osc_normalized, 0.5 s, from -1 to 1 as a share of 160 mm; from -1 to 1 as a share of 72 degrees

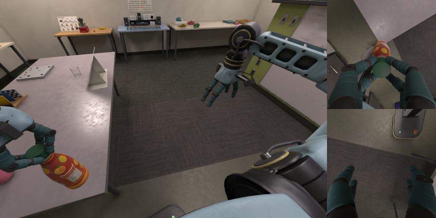R 373 -414 1115, 0 0 -100, 0 100 0, 112, tips 19 -66 131, 19 66 131, -19 66 131, -19 -66 131. L 375 187 1147, -1 0 -100, 74 -67 -1, 16, tips 19 16 130, 19 -16 130, -19 -13 129, -19 12 130. Base. Camera 126 -36 1425, 64 -31 -70, -43 -90 0

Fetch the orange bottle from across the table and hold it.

[0.001, 0.002, 0.000, 0.000, 0.000, 0.000, -1.00, 0.000, 0.000, 0.000, 0.000, 0.000, 0.000, 0.000, 0.000, 0.000, 0.000, 0.000, 0.000, 0.001, 0.001, 0.000, 0.000, 0.000, 0.000, 0.99, 0.000, 0.000, 0.000, 0.000, 0.000, 0.000, 0.000, 0.000, 0.000, 0.000, 0.000, 0.000, -0.087, 0.036, -0.009]
